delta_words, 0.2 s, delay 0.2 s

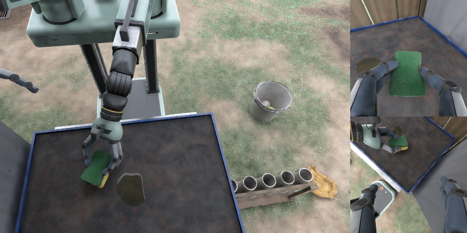R -403 487 310, 31 90 -29, -60 -5 -79, 126, tips 0 -75 146, 12 74 147, -12 74 147. L -200 651 215, -27 65 -71, -93 0 36, 45, tips 0 30 146, 12 -30 147, -12 -33 147. Camera 706, 3 86 51, 100 -4 0

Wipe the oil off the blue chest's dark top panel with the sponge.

R right 0 L right 88 down 2 near 53 tipnear 1 ccw 4 close 15t500496499i500502500m500503499
